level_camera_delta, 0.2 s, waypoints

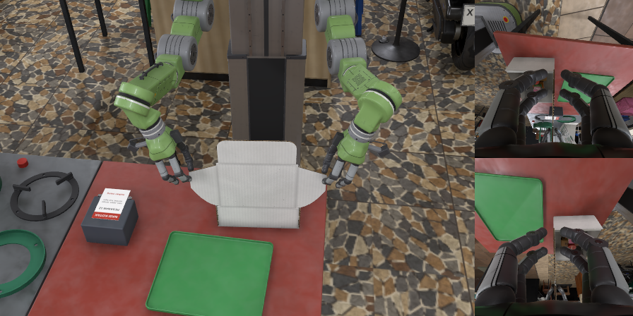R -181 973 1008, 34 94 -2, 7 0 100, 19, tips 19 -18 146, 18 18 147, -18 18 147, -18 -19 146. L 201 972 980, -34 94 3, -8 0 -100, 20, tips 18 18 147, 18 -18 147, -18 -18 147, -18 18 147. Base. Camera 1179, -3 68 74, 100 4 0

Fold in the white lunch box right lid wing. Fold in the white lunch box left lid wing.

R531500498500500500490t500505500i500494500m500495500r500504500 L469500503500500500491t500495500i500505500m500505500r500495500 B500500500
